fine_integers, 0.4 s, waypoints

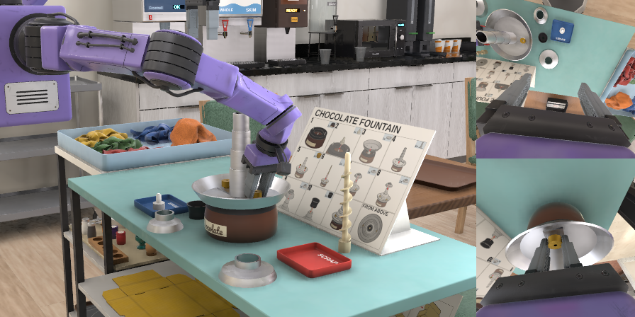R 495 -326 120, 0 42 -91, -100 2 1, 26. L 534 -10 462, 0 0 -100, 0 100 0, 94. Base. Camera -311 -1543 537, 51 83 -23, 85 -53 0
49545,-32625,11963,-19614,20014,4485,2627,53420,-1031,46245,3,31403,-11,9400,0,0,0

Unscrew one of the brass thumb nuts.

49900,-32750,11867,-28387,8229,6281,1713,53441,-1078,46225,-4,31413,-15,9400,-6,0,-7
